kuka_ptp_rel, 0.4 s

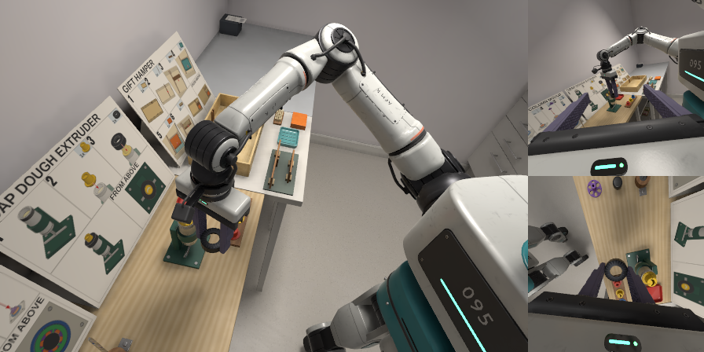R joints -49 139 49 96 -61 77 -7, 478 -249 174, 0 0 -100, 74 -67 0, 50. L joints 12 61 8 136 129 -49 138, 347 101 348, 22 -97 -7, -97 -21 -10, 128. Torso joints 366. Base. Camera 497 73 721, -21 -65 -73, -98 19 12

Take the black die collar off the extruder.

R: PTP_REL {A1 -2.92, A2 1.85, A3 -3.63, A4 5.01, A5 -2.74, A6 -8.45, A7 21.28}
R: GRIP(40.6)
L: PTP_REL {A1 -0.24, A2 -0.13, A3 0.00, A4 -0.01, A5 -0.10, A6 -0.04, A7 -0.20}
SET_torso({t1 1.2})
